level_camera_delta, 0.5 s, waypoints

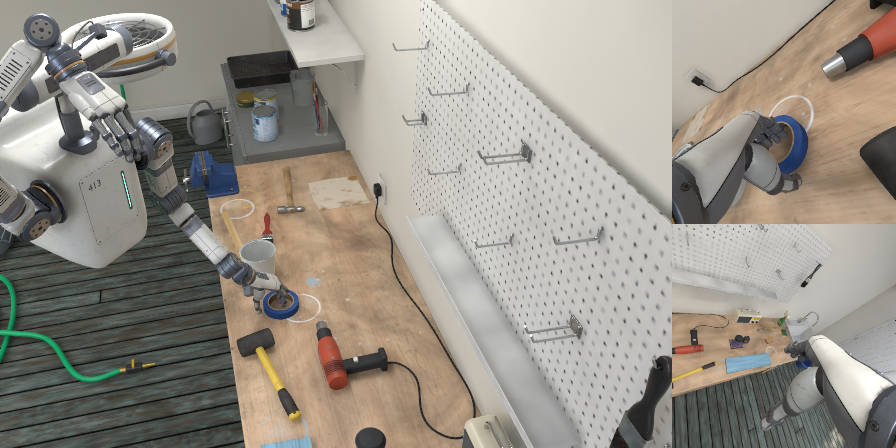R -422 621 1092, 0 100 0, 85 0 -53, 96, tips 15 -12 123, 21 106 124, 4 106 125, -13 107 122, -28 104 102. L -237 1447 1514, 0 100 1, -90 0 -44, 60, tips 15 -9 125, 21 -85 125, 4 -84 125, -12 -85 122, -27 -87 109. Camera 1481, -2 60 80, 100 3 0

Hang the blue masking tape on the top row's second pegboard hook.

L500523500500500500501t500500500i500500500m500499500r500500500l500500500
